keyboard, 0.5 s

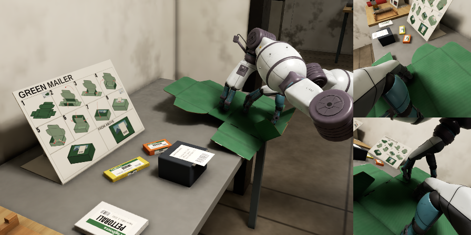R 348 564 1263, -35 94 -1, -90 -33 29, 99, tips 21 -2 154, 30 118 154, 5 117 155. L 226 493 1289, -4 87 48, 55 -38 75, 106, tips 21 5 153, 30 -121 154, 6 -120 155. Base. Camera 596, 0 42 91, 100 0 0

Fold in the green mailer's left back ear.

R> z4 middle 1 1 -1 L> a5 r29 s27 i5 e2 l3 x1 middle 0 0 -1
